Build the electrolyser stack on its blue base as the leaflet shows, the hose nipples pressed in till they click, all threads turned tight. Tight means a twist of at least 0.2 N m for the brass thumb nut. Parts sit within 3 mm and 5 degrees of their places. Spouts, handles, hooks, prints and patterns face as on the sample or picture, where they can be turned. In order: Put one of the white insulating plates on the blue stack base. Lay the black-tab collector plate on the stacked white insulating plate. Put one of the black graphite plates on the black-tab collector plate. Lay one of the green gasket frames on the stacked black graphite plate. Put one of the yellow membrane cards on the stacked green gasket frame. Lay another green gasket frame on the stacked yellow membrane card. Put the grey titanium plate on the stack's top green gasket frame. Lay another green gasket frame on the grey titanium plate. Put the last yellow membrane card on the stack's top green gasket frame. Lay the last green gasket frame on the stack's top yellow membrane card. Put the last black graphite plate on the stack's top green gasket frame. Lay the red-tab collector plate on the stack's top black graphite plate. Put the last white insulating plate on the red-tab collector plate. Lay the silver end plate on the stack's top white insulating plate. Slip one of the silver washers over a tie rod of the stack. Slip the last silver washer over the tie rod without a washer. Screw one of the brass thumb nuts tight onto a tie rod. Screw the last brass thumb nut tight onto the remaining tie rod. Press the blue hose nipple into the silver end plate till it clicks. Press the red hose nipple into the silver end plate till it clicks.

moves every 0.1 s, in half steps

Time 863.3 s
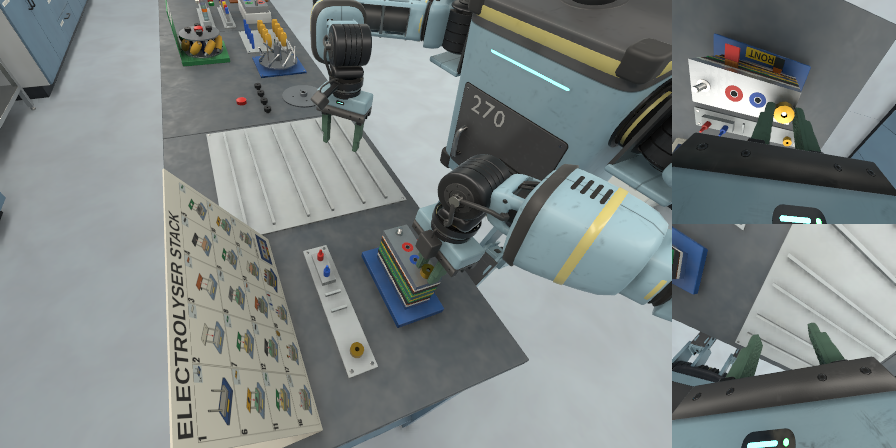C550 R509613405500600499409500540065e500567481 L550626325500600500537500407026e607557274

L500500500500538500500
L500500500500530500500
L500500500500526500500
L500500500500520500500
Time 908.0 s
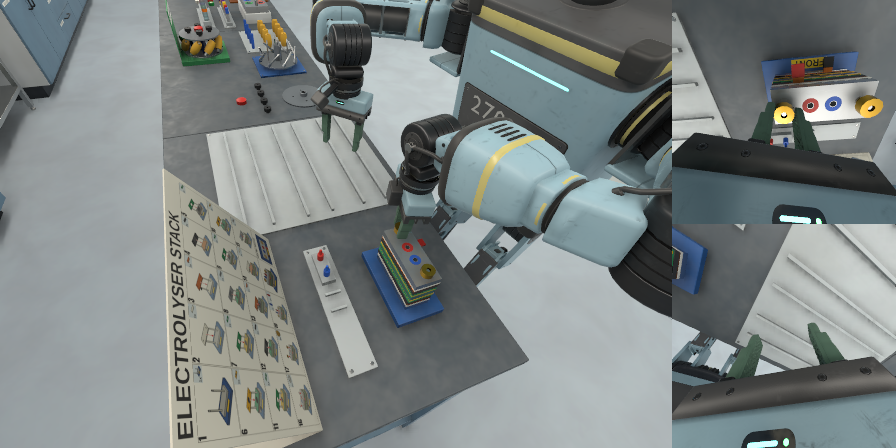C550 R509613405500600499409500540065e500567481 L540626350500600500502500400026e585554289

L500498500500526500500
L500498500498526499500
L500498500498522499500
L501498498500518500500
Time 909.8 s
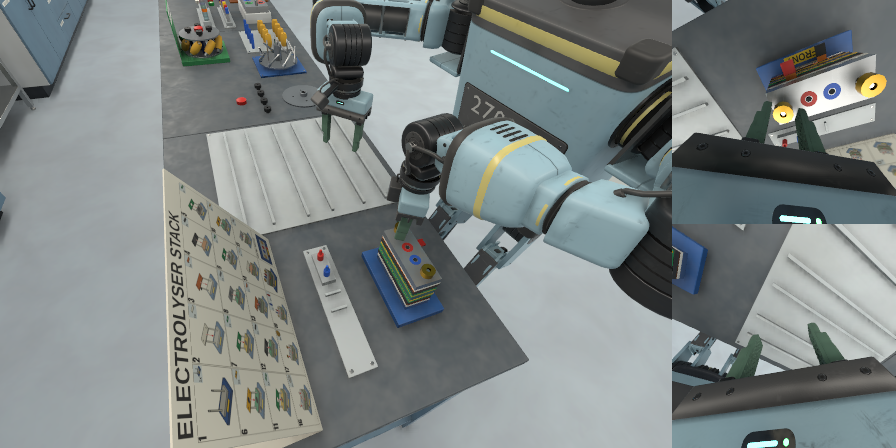C550 R509613405500600499409500540065e500567481 L540625350499600500481500402034e585554289

L500500500500420500500
L500500500500402500500e499496502
L500500500500394500500
L500500500500392500500
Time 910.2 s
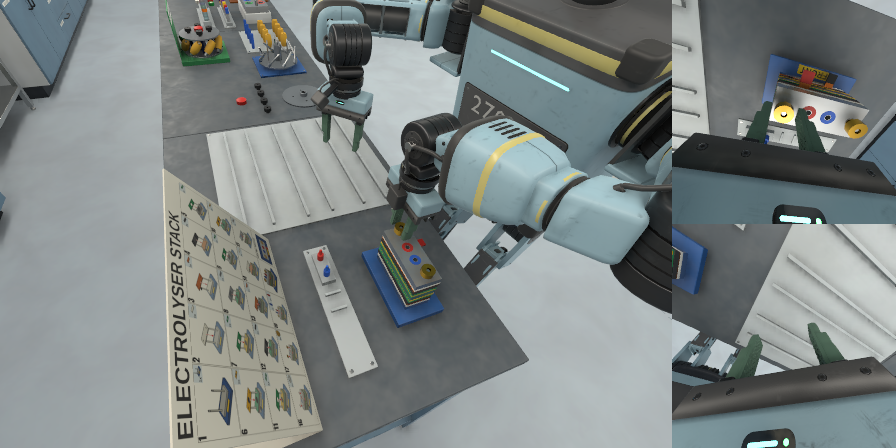C550 R509613405500600499409500540065e500566481 L540626350500600500547500411034e585553289

L500500500502390501500e500496500
L500500500502390501500
L500500500500390500500
L500500500500390500500e499492502
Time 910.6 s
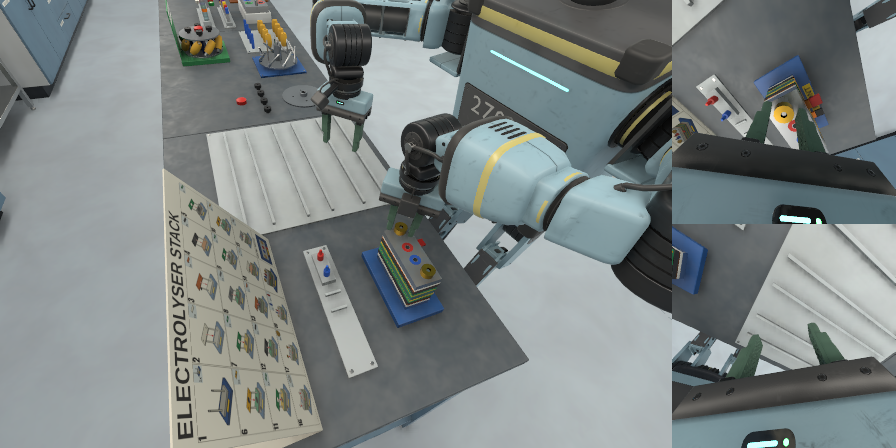C550 R509613405500600499409500540065e500567481 L540626350500600500596500473034e585553289

L500500500500390500500
L500498500500392500500
L500500500500392500500e502494501
L500500500502390501500
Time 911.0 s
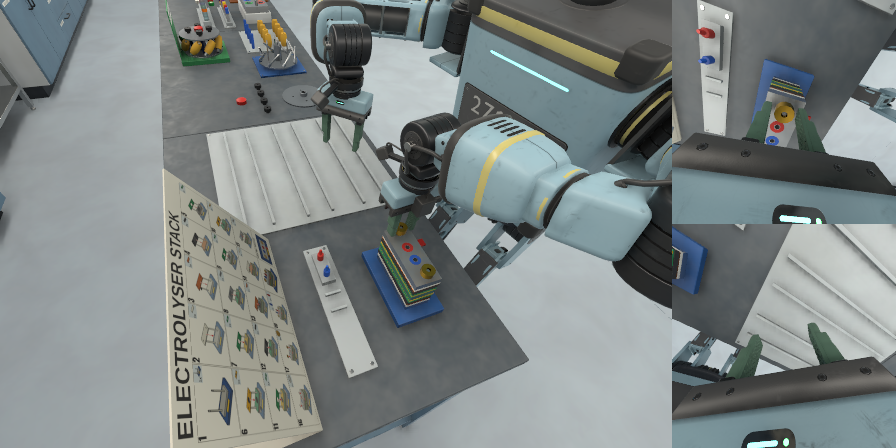C550 R509613405500600499409500540065e500567481 L540626350500600500587500550034e585552289

L500500500502390501500
L502502501500390500500e496494502
L500500500500390500500
L499498502502392501500
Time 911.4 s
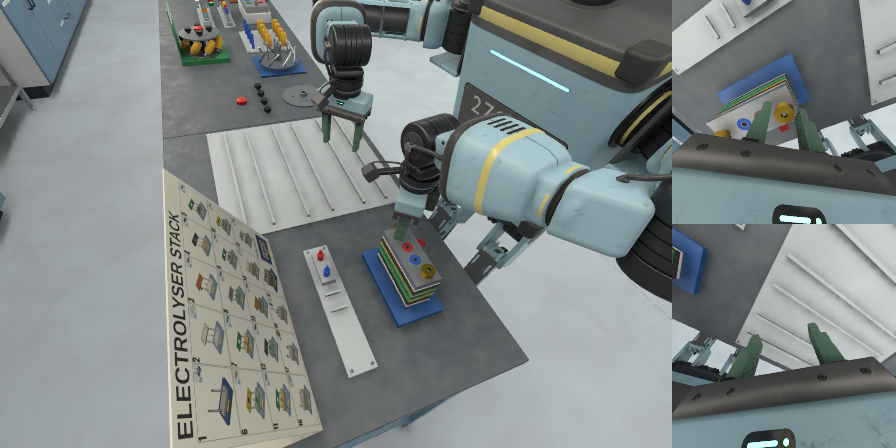C550 R509614405500600500409500540065e499567481 L540626350500600500523500597034e584551290

L500498500502392501500e502492501
L500500500500390500500
L500500500500390500500
L500502500502390501500e501492503
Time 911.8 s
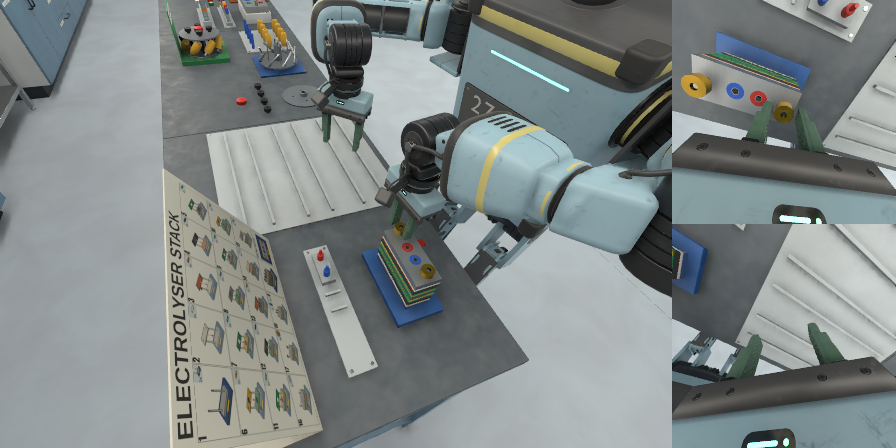C550 R509613405500600499409500540065e500567481 L540626350500600500446500584034e585550290

L500500500502392501500
L500498500500392500500
L500500500500396500500e498494503
L500500500500406500500
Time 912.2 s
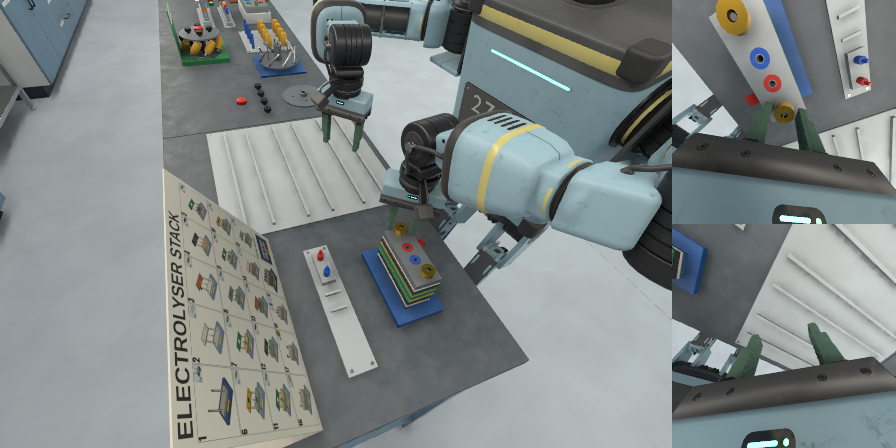C550 R509613405500600499409500540065e500567481 L540626350500600500402500521034e585548290

L500500500500432500500
L500502500500466500500
L500500500
hold
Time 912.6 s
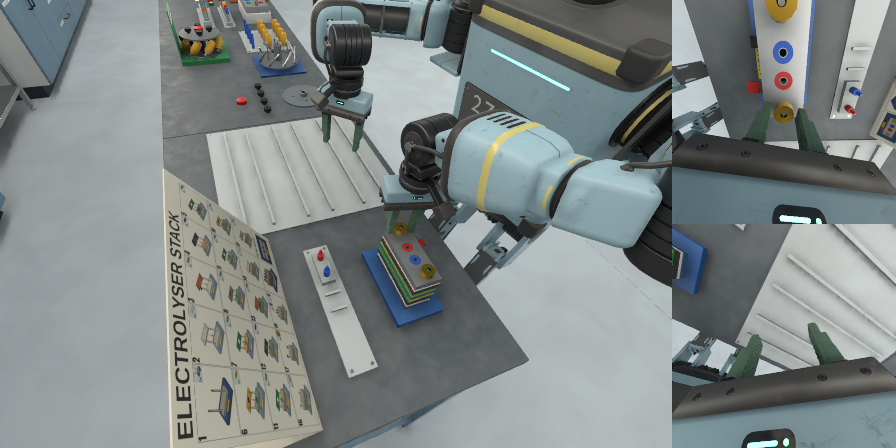C550 R509613405500600499409500540065e500566481 L540626350500600500401500489034e584548291

hold
L500502500
L500502500500500500466
hold
hold
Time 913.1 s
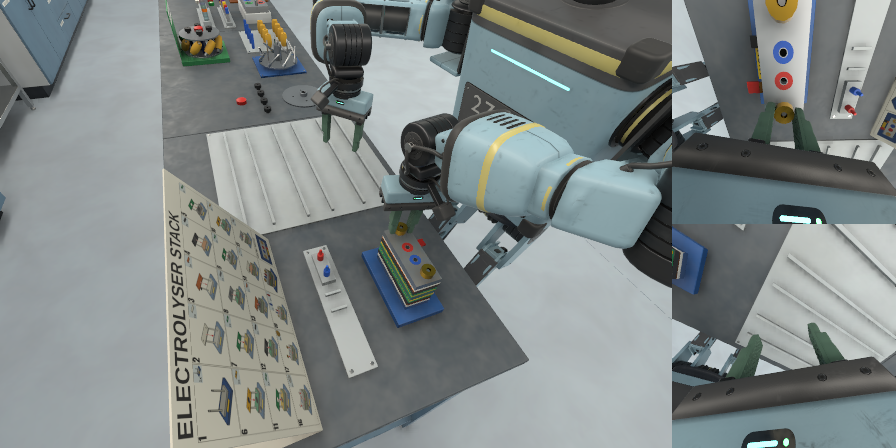C550 R509613405500600499409500540065e500566481 L540626350500600500401500489025e584548291

hold
L500500500500504500500
L500500500500522500500
L500500500500540500500e501498498
L500500500500546500500
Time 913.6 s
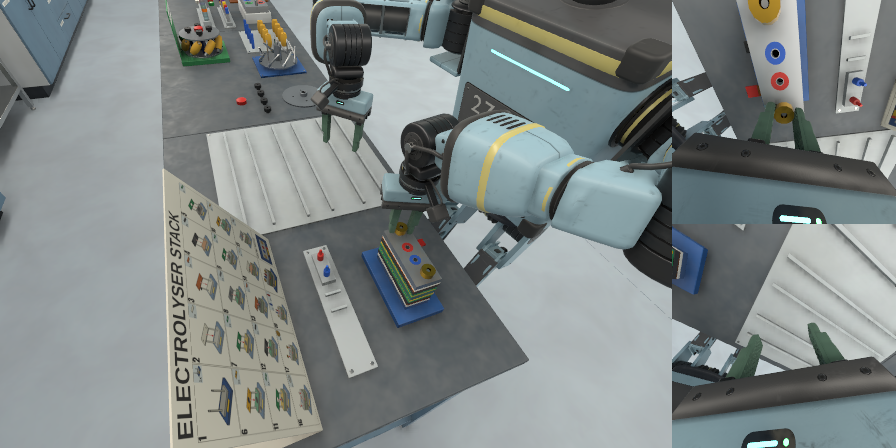C550 R509613405500600499409500540065e500567481 L540626350500600500400500507026e584548290

L500500500500542500500
L500500500500536500500
L500500500500528500500
L500500500500522500500
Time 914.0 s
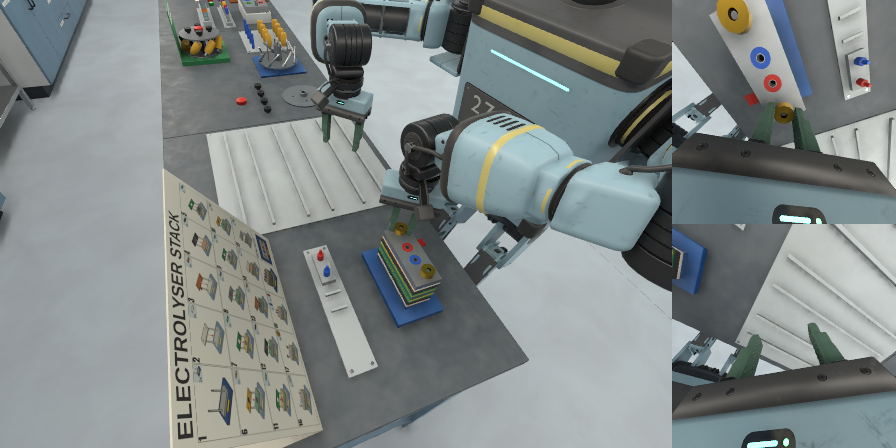C550 R509613405500600499409500540065e500567481 L540626350500600500404500529025e584549290

L500500500500518500500
L500500500500516500500
L500500500500512500500
hold
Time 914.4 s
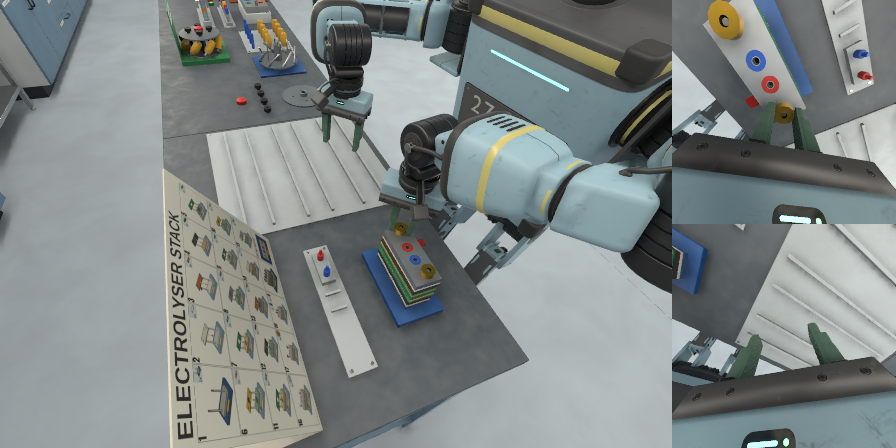C550 R509613405500600499409500540065e500567481 L540626350500600500407500537025e584549290

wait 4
L500502500
hold
hold
L500502500500506500510
L500502500500506500509
hold
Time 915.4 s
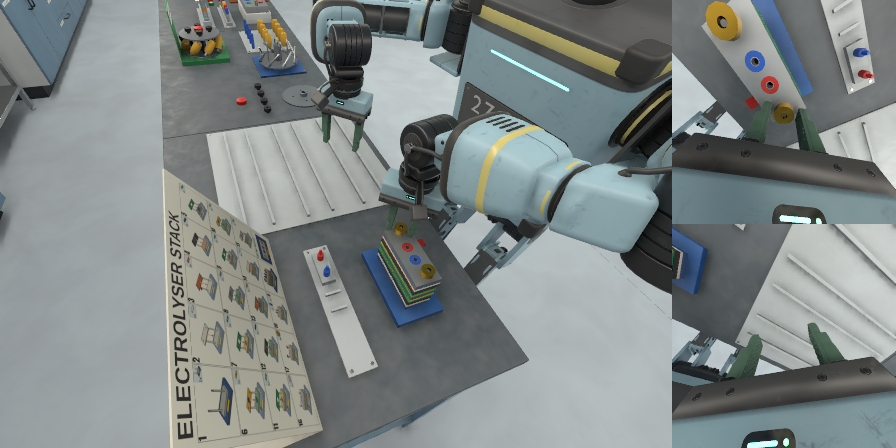C550 R509613405500600499409500540065e500567481 L540626350500600500408500538034e584549290

hold
L500490500
L500474500
L484464495500510500500e502478504
